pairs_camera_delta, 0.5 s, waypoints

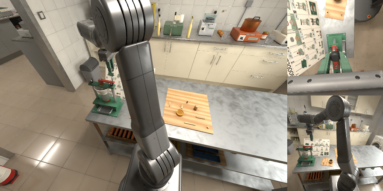R -192 -160 692, 0 71 71, -22 69 -69, 23. Base. Head 13 45. Camera 762, 0 -71 -71

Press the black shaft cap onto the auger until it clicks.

position x=-100 y=-4 z=+36 rotation rx=+0.1 ry=-0.3 rz=+0.3 grip=-23 | base forward=+0 left=+0 turn_left=+0.0
